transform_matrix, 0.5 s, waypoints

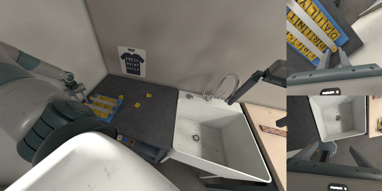R 504 -137 416, 0 0 -100, 0 -100 0, 128. L 187 752 69, -1 0 -100, -97 23 1, 35. Base. Head 39 48. Camera 115 53 705, 52 42 -75, 63 -78 0
right matrix: 1.000 -0.001 -0.002 0.504 -0.001 -1.000 -0.001 -0.137 -0.002 0.001 -1.000 0.416; gripper: 0.128
left matrix: -0.225 -0.974 -0.005 0.187 -0.974 0.225 0.002 0.752 -0.001 0.005 -1.000 0.069; gripper: 0.035
base: 0.000 0.000 0.000
head: 0.680 0.840

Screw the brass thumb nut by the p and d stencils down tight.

right matrix: 1.000 -0.001 -0.002 0.504 -0.001 -1.000 0.001 -0.138 -0.002 -0.001 -1.000 0.416
left matrix: -0.223 -0.975 0.001 0.206 -0.975 0.223 -0.006 0.709 0.005 -0.003 -1.000 0.153; gripper: 0.075
base: 0.000 0.000 0.001
